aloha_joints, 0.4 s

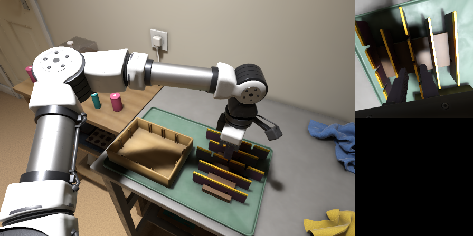R joints -26 106 89 110 75 85 22, 643 -238 91, 0 -1 -100, -96 27 -1, 22. Torso joints 552. Camera 253 -158 575, 70 12 -70, 18 -98 1
[-0.447, 1.853, 1.556, 1.912, 1.303, 1.480, 0.391, 0.20, 0.552]

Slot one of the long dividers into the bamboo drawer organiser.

[-0.434, 1.824, 1.599, 1.929, 1.346, 1.445, 0.372, 0.20, 0.552]
